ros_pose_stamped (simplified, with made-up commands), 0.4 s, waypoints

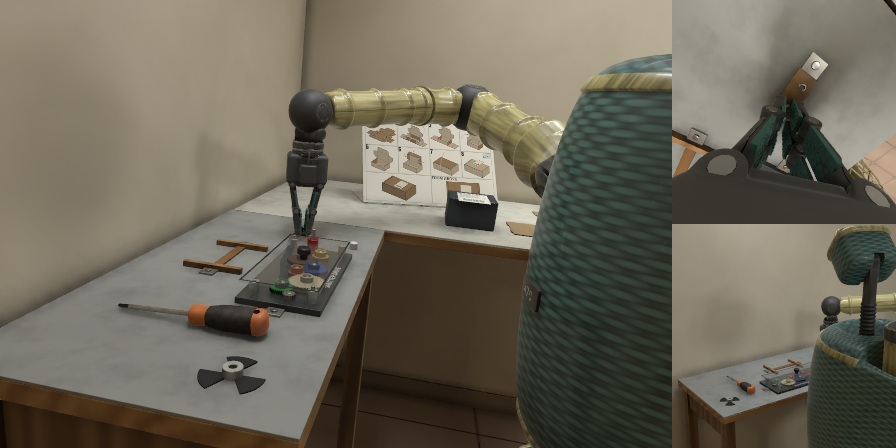R 545 -402 29, -1 0 -100, -98 -21 1, 8. Base. Camera 405 589 293, 7 -97 -25, -99 -9 9
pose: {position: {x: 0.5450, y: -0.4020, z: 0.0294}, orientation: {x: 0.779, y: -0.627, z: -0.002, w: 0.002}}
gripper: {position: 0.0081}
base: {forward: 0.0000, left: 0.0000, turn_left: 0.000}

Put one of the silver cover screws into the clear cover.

pose: {position: {x: 0.5357, y: -0.3919, z: 0.0874}, orientation: {x: 0.840, y: -0.543, z: -0.002, w: 0.001}}
gripper: {position: 0.0071}
